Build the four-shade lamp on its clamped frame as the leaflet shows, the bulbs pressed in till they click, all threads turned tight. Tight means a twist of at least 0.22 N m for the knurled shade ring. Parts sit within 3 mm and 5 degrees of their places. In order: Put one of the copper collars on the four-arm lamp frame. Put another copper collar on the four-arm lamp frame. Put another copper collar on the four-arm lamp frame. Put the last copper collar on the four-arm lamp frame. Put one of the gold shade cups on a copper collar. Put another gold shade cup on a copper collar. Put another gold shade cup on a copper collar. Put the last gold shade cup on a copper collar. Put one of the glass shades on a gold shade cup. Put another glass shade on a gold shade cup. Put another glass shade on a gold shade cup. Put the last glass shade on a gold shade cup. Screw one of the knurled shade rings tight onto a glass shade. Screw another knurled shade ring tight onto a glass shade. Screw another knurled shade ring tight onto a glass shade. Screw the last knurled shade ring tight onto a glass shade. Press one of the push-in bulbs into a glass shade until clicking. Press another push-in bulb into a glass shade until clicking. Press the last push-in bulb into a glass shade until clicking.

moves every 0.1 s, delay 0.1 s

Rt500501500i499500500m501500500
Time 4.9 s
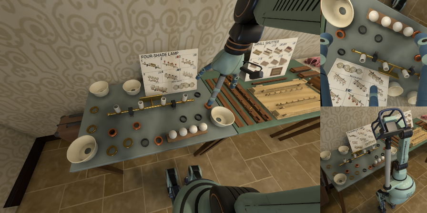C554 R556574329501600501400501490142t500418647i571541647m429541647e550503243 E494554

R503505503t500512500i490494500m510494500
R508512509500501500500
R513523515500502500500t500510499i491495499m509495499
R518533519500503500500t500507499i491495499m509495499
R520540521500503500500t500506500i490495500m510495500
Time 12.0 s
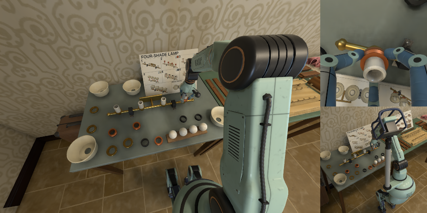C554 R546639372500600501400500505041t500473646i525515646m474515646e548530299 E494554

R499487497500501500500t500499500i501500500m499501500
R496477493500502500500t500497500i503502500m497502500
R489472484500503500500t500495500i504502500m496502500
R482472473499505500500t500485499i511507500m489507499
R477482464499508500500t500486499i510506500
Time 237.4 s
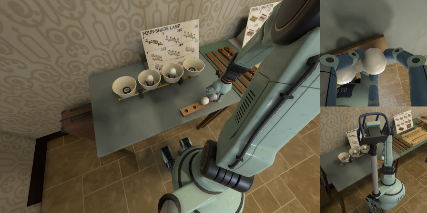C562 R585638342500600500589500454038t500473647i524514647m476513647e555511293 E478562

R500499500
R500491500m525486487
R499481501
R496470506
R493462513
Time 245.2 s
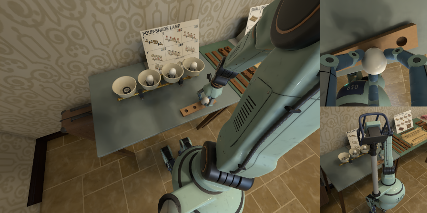C562 R571638336500600500589500454038t500474646i524514646m477513646e550508286 E478562

R499480501m518490492
R493469501
R485461502t500514494i481489491m519490491
R471466503t500515493i480489490m520489490
R458474505t500517493i478487489m522488489
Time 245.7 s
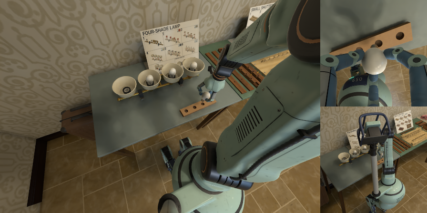C562 R566623337500600501589500454038t500474646i524514646m477513646e546504276 E478562

R452479506499499501500t500518492i476487488m523487488
R451480506
R451480505500499501500
R451480505i477486488
R450480506
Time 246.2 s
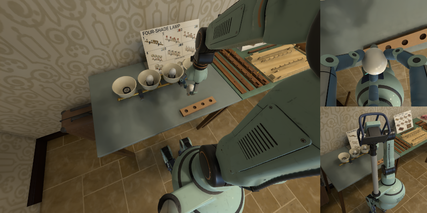C562 R540611340501600500590500455037t500474646i524514646m477513646e544502267 E478562

R450480506
R451480505500499501500
R450479505
R451480506499499501500
R450481506
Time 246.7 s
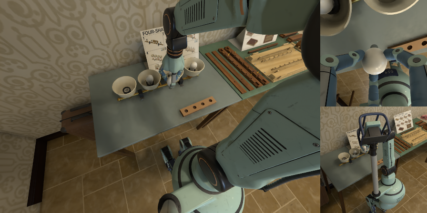C562 R513599343500600501590500456037t500474646i524514646m477513646e543503269 E478562

R449483506
R450486506500499501500
R449492506
R448497506
R447500506500499500500
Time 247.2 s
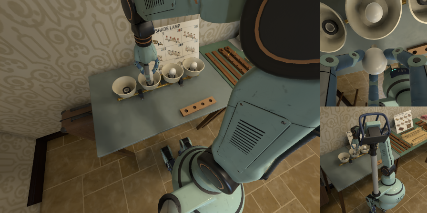C562 R484592347500600500590500457037t500474646i524514646m477513646e535506278 E478562

R447503506
R450512505
R455522505
R461531504
R468537503500499501500
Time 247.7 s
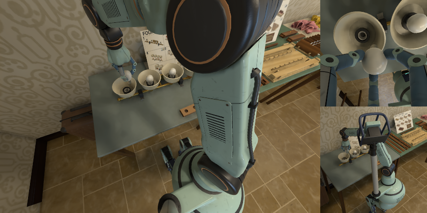C562 R457598350501600500591499458037t500474646i524514646m477513646e519515290 E478562

R481535502
R494528501
R500516501
R501505501
hold
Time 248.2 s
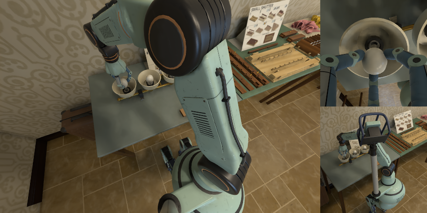C562 R450612351500600500591500459037t500474646i524514646m477513646e510522295 E478562

hold
R500504500
R499508500
R499509500
R500510500
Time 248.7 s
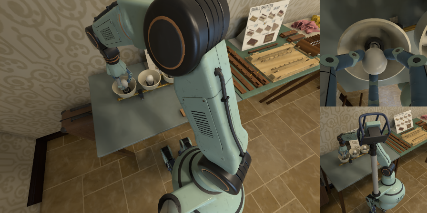C562 R450615351500600500591500459037t500474646i524514646m477513646e510523296 E478562

R500511500
R500511500
R500510500
R500509500
R500509500
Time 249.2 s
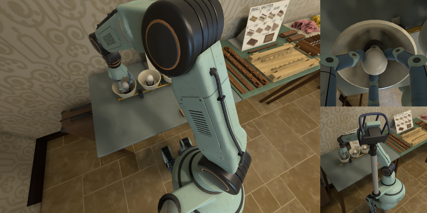C562 R450619351500600500591500459037t500475645i524514646m477513646e509524297 E478562

R500510500
hold
R500508500
R500502500
R500497500
R500496500
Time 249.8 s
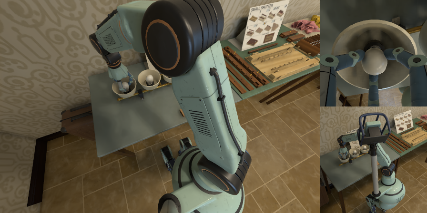C562 R450619351500600500591500459037t500475645i524514646m477513646e509524297 E478562

hold
hold
Rt500509497i488493495m512493495
R500494500t500500499i499500500m501500500
R501482498t500498500i502501500m498501500
R503471494t500496500i504502500m497502500
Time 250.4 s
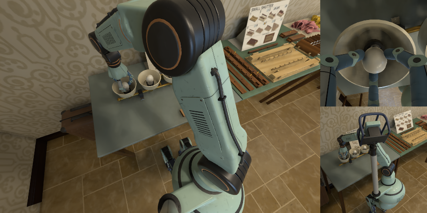C562 R450617351500600500591500459038t500474645i525514646m476513646e509524297 E478562

R507465483t500489501i510505500m490506500
R511462473t500486501i511506500m488507500
R513462467t500488501m490506500
R514466465i505503500
R513475470
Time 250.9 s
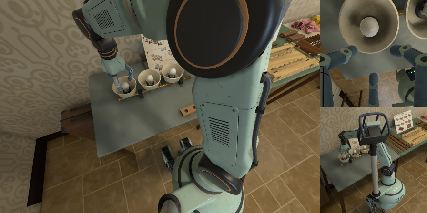C562 R455598339499600501591501459066t500459647i536520646m464520646e518514287 E478562

R510483477
R505493488
R501498495
hold
hold
